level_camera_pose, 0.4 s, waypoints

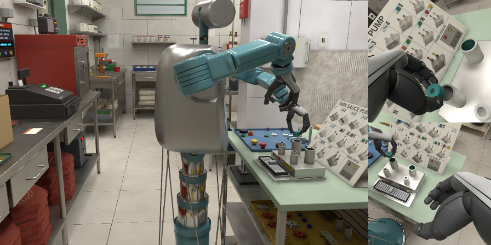R 303 194 1094, -35 83 43, 93 33 14, 40, tips 15 19 125, 21 74 125, 4 74 125. L 498 375 1424, 0 100 0, -92 0 38, 23, tips 14 -27 124, 24 -65 125, 7 -66 125. Base. Camera 529, 0 23 97, 100 0 0
R576549523465583543593533514040t500500500i500500500m500500500 L625594606500600500408500538023t500500500i500500500m500500500 B500500500

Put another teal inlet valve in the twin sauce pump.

Ri500499500m500500499 L625597604500600500407500538009t501489497i499505498m500505499
